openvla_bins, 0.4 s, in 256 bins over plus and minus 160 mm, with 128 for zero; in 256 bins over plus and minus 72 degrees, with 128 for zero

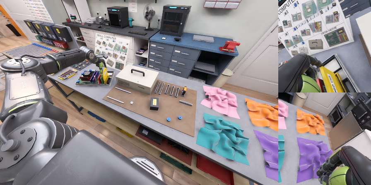R 568 244 254, 0 67 74, 89 -34 31, 0, tips 14 43 123, 24 50 125, 6 51 126, -10 41 60, -21 40 55. L -294 -182 771, 0 67 74, -4 74 -67, 67, tips 15 9 124, 15 -102 125, 6 -45 63, -11 -43 56, -22 -42 51. Base. Head 28 48. Camera 571, 0 -67 -74

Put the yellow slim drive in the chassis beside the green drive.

128 128 128 128 128 128 0 128 128 128 128 128 128 128 128 128 128 128 128 128 128 128 127 132 132 128 128 128 139 128 128 128 128 128 128 128 128 128 128 128 128 128 128 128 128 128 128 128 128
